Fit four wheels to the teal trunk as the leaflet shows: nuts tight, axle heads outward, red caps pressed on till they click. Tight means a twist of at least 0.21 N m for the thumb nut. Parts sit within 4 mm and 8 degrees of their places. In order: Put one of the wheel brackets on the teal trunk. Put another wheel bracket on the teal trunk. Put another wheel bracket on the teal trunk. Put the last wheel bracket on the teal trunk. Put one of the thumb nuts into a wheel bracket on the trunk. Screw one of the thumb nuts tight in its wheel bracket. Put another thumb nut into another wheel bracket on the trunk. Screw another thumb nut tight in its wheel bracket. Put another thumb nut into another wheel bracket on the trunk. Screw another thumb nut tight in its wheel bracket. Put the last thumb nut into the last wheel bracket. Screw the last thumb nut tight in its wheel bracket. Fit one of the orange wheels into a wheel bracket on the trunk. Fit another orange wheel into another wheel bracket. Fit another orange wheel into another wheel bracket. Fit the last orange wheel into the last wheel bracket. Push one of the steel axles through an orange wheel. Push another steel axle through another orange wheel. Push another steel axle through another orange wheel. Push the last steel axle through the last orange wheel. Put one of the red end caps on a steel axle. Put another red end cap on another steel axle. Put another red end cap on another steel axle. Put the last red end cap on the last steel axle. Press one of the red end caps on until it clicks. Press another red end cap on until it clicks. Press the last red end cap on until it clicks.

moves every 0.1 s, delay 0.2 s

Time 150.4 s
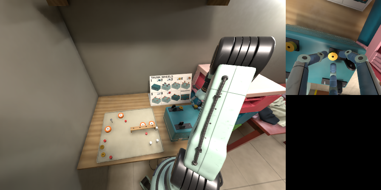C544 R604642367500600500600500495035t500475646i522513647m478512646e563528310

R500500500500446500500
R500500500500446500500t500500501
R500500500500445500500
R501501500500446501500m499504501
R500501500500446501500m499502501
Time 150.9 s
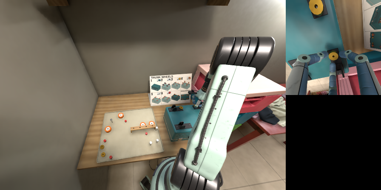C544 R604641367500600500555500584033t500475646i522513647m479509646e563528311

R500500501500446500500
R500500501500446500500
R500500500500445501500
R500500499500446500500
R500500500500446500500
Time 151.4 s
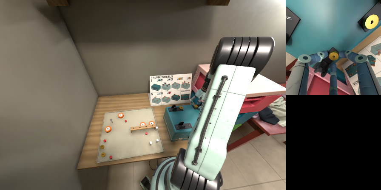C544 R604642367500600500456500590035t500475647i522513647m478513647e563528311

R500500500500446500500
R500500500500446501500
R500501500500446501500
R500502500501449500500
R500502500501469500500
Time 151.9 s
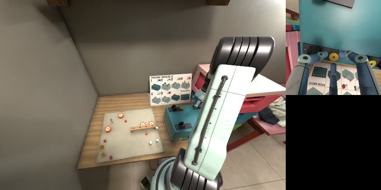C544 R605642367500600500402500518035t500475647i522513647m478513647e563528311

R500500500500490500500
R500500500
hold
Rt500506500i496497500m505497500
R500502500
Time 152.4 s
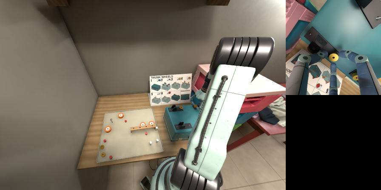C544 R604642367500600500408500460035t500475647i522513647m478513647e563528311

R499504500t500506500i496497500
R499504500t500506500i495498500m505497500
R500503500t500501500i495498500m501500500
R500503499500502500500i495498500
R500503499500504500500t500506497i495497497m507496497
